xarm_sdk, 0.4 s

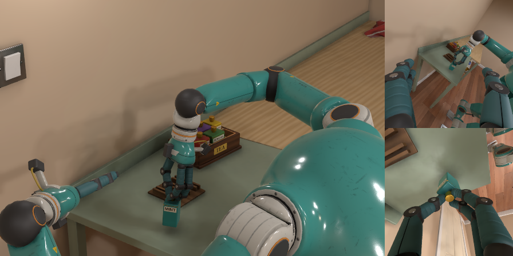R 460 -69 108, 9 19 -98, -92 38 -1, 7, tips 0 -14 145, 12 13 147, -12 7 146. L 431 283 300, 37 -89 -27, -81 -45 38, 126, tips 0 75 145, 12 -74 147, -12 -74 147. Base. Camera -337 1046 918, 50 -76 -42, -83 -56 1
right.set_servo_cartesian([459.7, -69.4, 107.8, -179.6, 12.3, -112.4])
right.set_gripper_position(49)
right.move_thumb(0.0, -14.3, 145.2)
right.move_index(11.5, 12.8, 146.5)
right.move_middle(-11.5, 7.4, 145.9)
left.set_servo_cartesian([431.3, 283.1, 300.3, 125.4, -62.0, -9.8])
left.set_gripper_position(850)
left.move_thumb(0.0, 75.2, 145.4)
left.move_index(11.5, -74.1, 146.5)
left.move_middle(-11.5, -74.1, 146.5)
base.move(0.0, 0.0, 0.0)

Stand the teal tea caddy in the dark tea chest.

right.set_servo_cartesian([484.1, -160.5, 140.3, -180.1, 12.2, -137.2])
right.set_gripper_position(0)
right.move_thumb(0.0, -6.4, 142.1)
right.move_index(11.5, 5.4, 143.5)
right.move_middle(-11.5, 2.4, 143.9)
left.set_servo_cartesian([430.9, 282.7, 300.5, 125.5, -62.0, -9.8])
base.move(0.0, -0.1, 0.0)
